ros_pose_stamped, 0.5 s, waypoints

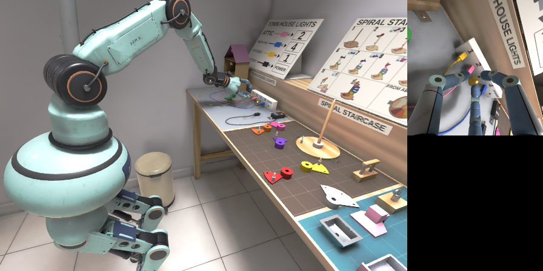R 679 303 64, 89 2 -45, 24 -86 45, 25, tips 0 -21 146, 17 10 146, -17 11 146. Base. Camera 131 -600 391, 27 82 -51, 95 -30 1
pose: {position: {x: 0.6787, y: 0.3034, z: 0.0640}, orientation: {x: 0.819, y: 0.230, z: 0.509, w: 0.130}}
gripper: {position: 0.0248}
thumb: {thumb_x: 0.0000, thumb_y: -0.0208, thumb_z: 0.1464}
index: {index_x: 0.0171, index_y: 0.0104, index_z: 0.1463}
middle: {middle_x: -0.0175, middle_y: 0.0106, middle_z: 0.1464}
base: {forward: 0.0000, left: 0.0000, turn_left: 0.000}

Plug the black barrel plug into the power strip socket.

pose: {position: {x: 0.6027, y: 0.1417, z: 0.0422}, orientation: {x: 0.852, y: 0.251, z: 0.448, w: 0.107}}
gripper: {position: 0.0251}
thumb: {thumb_x: 0.0000, thumb_y: -0.0202, thumb_z: 0.1459}
index: {index_x: 0.0176, index_y: 0.0107, index_z: 0.1467}
middle: {middle_x: -0.0174, middle_y: 0.0107, middle_z: 0.1462}
base: {forward: -0.0001, left: 0.0000, turn_left: 0.000}
